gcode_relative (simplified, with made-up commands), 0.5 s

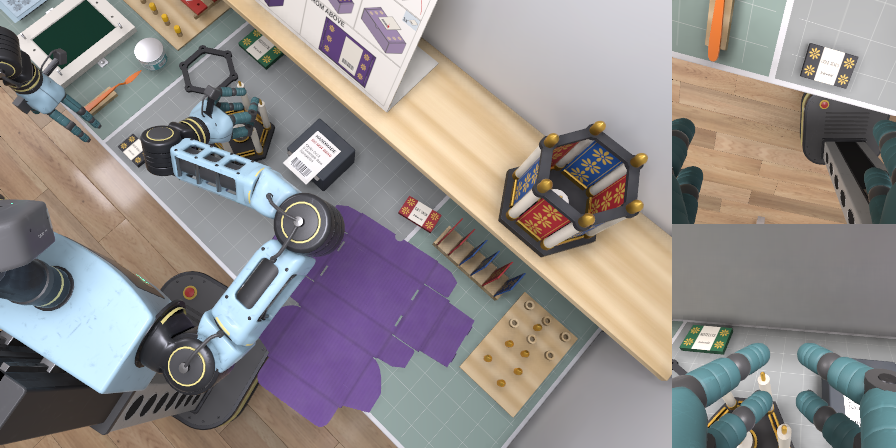R 520 -15 238, 86 -12 -50, -13 -99 0, 17, tips 19 -17 131, 19 17 131, -19 16 131, -19 -16 131. L 326 323 190, 0 0 -100, 0 -100 0, 112, tips 19 66 131, 19 -66 131, -19 -66 131, -19 66 131. Base. Camera 162 -431 1154, 24 14 -96, 50 -87 0

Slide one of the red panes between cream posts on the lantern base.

T1 G91 G1 X1.0 Y0.2 Z6.4 A0.0 B0.0 C0.0 S15.9
